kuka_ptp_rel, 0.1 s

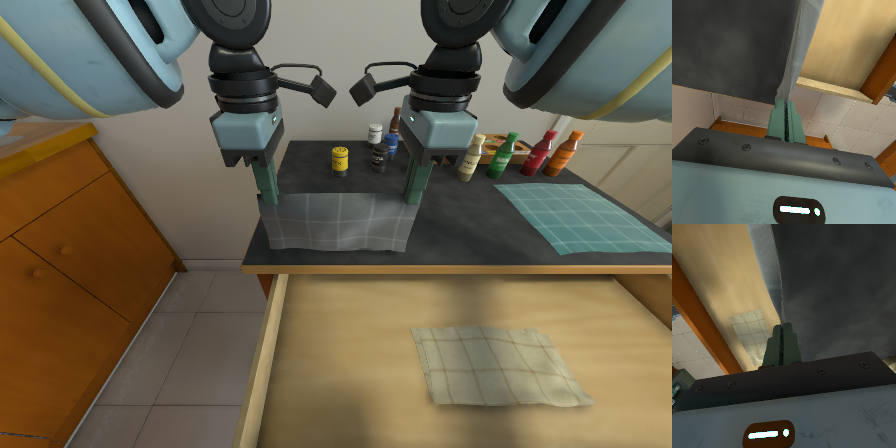R joints 145 27 -84 91 109 -104 -23, 515 -113 996, -1 0 -100, 100 2 -1, 2. L joints 145 25 -85 90 109 -103 -21, 514 99 995, -1 1 -100, -100 -1 1, 2. Torso joints 279. Base. Head 0 42. Camera 236 0 1187, 74 0 -67, 0 -100 0

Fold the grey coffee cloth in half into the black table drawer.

R: PTP_REL {A1 0.16, A2 0.86, A3 -0.04, A4 1.94, A5 0.51, A6 0.37, A7 1.08}
R: GRIP(0.9)
L: PTP_REL {A1 0.67, A2 0.29, A3 -0.69, A4 1.68, A5 0.93, A6 0.88, A7 1.24}
L: GRIP(1.4)
SET_torso({t1 1.0})
